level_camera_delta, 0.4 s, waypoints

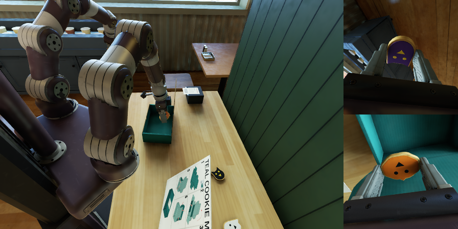R -17 605 625, 16 99 2, 4 -3 100, 72. L -359 422 1056, -20 83 52, -43 41 -81, 52. Base. Camera 1545, 2 69 72, 100 -3 0

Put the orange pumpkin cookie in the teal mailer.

R507600499496502502497 L500500500500500500498 B500500500
